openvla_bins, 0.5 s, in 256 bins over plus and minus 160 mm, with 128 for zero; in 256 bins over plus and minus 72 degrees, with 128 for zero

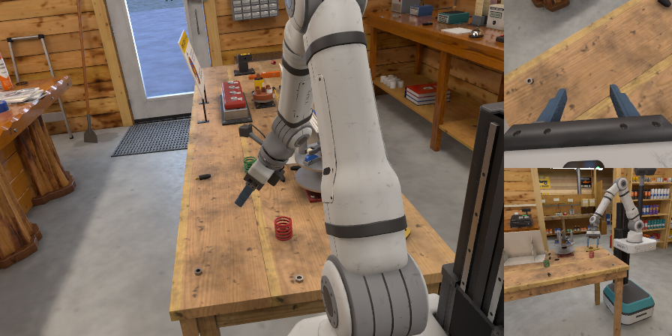R -13 63 1004, -45 67 60, 39 -45 80, 67. Base. Camera 638, -9 -89 -45

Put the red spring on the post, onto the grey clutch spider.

128 128 128 128 128 128 156 78 128 128
